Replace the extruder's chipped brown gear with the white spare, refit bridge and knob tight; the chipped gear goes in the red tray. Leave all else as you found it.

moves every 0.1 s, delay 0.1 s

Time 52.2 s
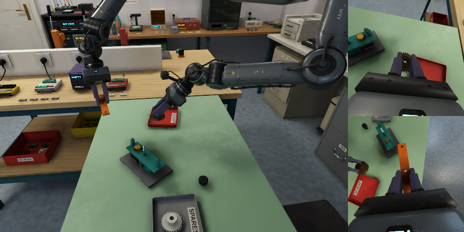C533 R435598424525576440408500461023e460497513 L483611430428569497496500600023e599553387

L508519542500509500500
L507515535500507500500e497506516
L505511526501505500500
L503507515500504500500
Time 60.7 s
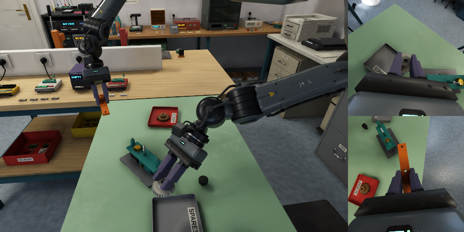C533 R435598424525576440408500461023e460497513 L491605344439568459444500583025e611542369

L481481543500512500500
L480487545500512500500
L480492546500512500500
L481497546500511500500
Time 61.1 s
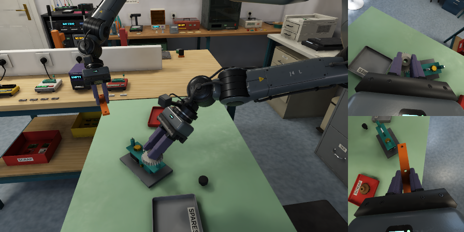C533 R435598424525576440408500461023e460497513 L483600361434568469458500591025e608542370

L482500543501510500500
L485504534501508500500
L490508523500506500500
L495511513500504500500
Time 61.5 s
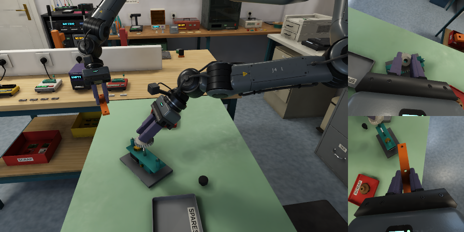C533 R435598424525576440408500461023e460497513 L476600378430568479471500596025e601543373

L499512505
L500508501
hold
hold
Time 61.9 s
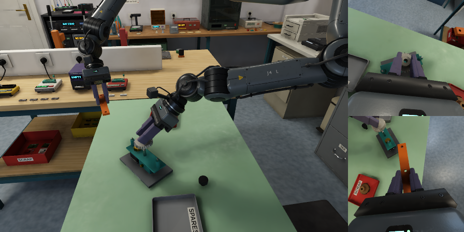C533 R435598424525576440408500461023e460497513 L475604380430568481473500596025e600544375

hold
L500504499e501504504
L500509499500499501500e500505505
L500510500e499503504
L500509500
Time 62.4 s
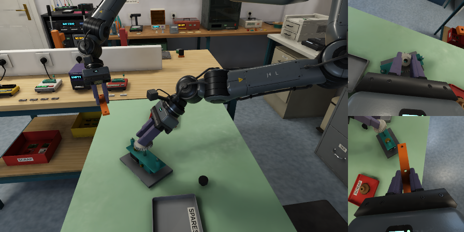C533 R435598424525576440408500461023e460497513 L475606380430568480472499596025e600545376

hold
hold
hold
L500502499
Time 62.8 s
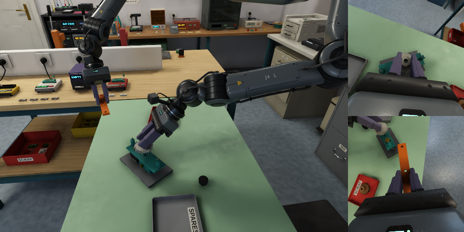C533 R435598424525576440408500461023e460497513 L475608380429568480472499596025e599546377

L501504500500500499500
L501505500
L500505500
L500505500
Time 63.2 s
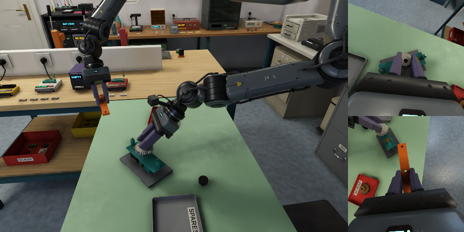C533 R435598424525576440408500461023e460497513 L475610379430568480472500596025e599546377

L500506500
L500506500
L500505500
L500505500
